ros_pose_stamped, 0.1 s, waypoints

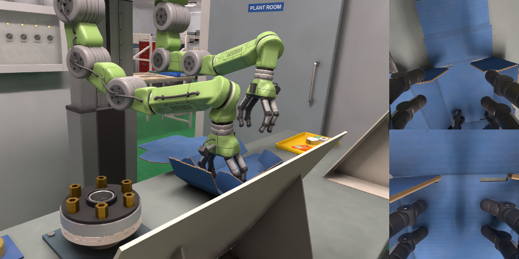R 555 -61 898, 1 12 -99, -100 -1 -1, 62, tips 19 -39 146, 18 38 144, -18 42 146, -18 -42 147. L 528 144 1020, 0 -15 -99, 98 -21 4, 71, tips 19 44 147, 18 -43 147, -18 -43 147, -18 43 147. Base. Camera 999 -721 1269, -62 74 -27, 76 65 5
right_pose: {position: {x: 0.5548, y: -0.0606, z: 0.8981}, orientation: {x: -0.709, y: 0.702, z: 0.038, w: 0.045}}
right_gripper: {position: 0.0616}
right_thumb: {thumb_x: 0.0188, thumb_y: -0.0394, thumb_z: 0.1457}
right_index: {index_x: 0.0184, index_y: 0.0381, index_z: 0.1441}
right_middle: {middle_x: -0.0184, middle_y: 0.0417, middle_z: 0.1462}
right_ring: {ring_x: -0.0184, ring_y: -0.0416, ring_z: 0.1465}
left_pose: {position: {x: 0.5276, y: 0.1441, z: 1.0201}, orientation: {x: 0.777, y: 0.626, z: -0.045, w: 0.059}}
left_gripper: {position: 0.0706}
left_thumb: {thumb_x: 0.0186, thumb_y: 0.0441, thumb_z: 0.1467}
left_index: {index_x: 0.0184, index_y: -0.0425, index_z: 0.1467}
left_middle: {middle_x: -0.0184, middle_y: -0.0428, middle_z: 0.1467}
left_ring: {ring_x: -0.0184, ring_y: 0.0427, ring_z: 0.1467}
base: {forward: 0.0000, left: 0.0000, turn_left: 0.000}

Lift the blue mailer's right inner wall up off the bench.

right_pose: {position: {x: 0.5500, y: -0.0616, z: 0.8802}, orientation: {x: -0.711, y: 0.699, z: 0.050, w: 0.048}}
right_gripper: {position: 0.0677}
right_thumb: {thumb_x: 0.0188, thumb_y: -0.0414, thumb_z: 0.1467}
right_index: {index_x: 0.0184, index_y: 0.0422, index_z: 0.1468}
right_middle: {middle_x: -0.0184, middle_y: 0.0414, middle_z: 0.1463}
right_ring: {ring_x: -0.0184, ring_y: -0.0420, ring_z: 0.1465}
left_pose: {position: {x: 0.5322, y: 0.1496, z: 1.0184}, orientation: {x: 0.814, y: 0.576, z: -0.039, w: 0.064}}
left_gripper: {position: 0.0651}
left_thumb: {thumb_x: 0.0186, thumb_y: 0.0404, thumb_z: 0.1467}
left_index: {index_x: 0.0184, index_y: -0.0399, index_z: 0.1468}
left_middle: {middle_x: -0.0184, middle_y: -0.0400, middle_z: 0.1468}
left_ring: {ring_x: -0.0184, ring_y: 0.0400, ring_z: 0.1468}
base: {forward: 0.0007, left: 0.0002, turn_left: 0.000}
